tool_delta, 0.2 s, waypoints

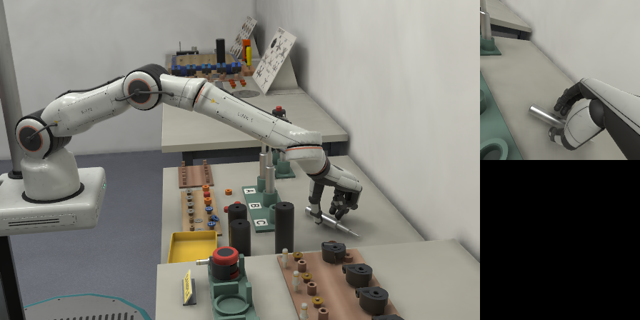R 224 670 1347, -5 99 16, 82 -5 56, 41, tips 21 35 176, 34 98 178, 9 97 178, -14 57 94, -30 55 84. Base. Camera 701, -1 35 94, 100 3 0

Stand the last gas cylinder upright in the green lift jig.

R498499500500508500501t499500500i500500500m500500500r500499500l500500500 B500500500
